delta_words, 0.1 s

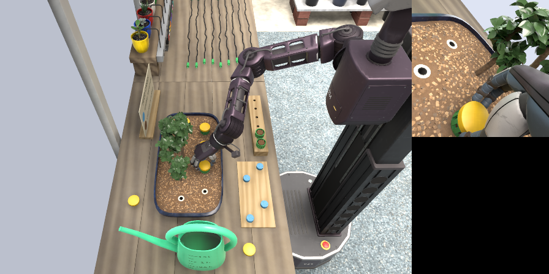R -10 968 590, 0 100 0, -96 0 -26, 39, tips 13 12 105, 20 62 106, 5 64 106, -9 36 47, -18 35 42. Base. Camera 1060, 0 80 60, 100 1 0

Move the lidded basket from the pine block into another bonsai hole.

R right 0 open 10t500496500i500508500m500506500r500499503l500499503 B500500500
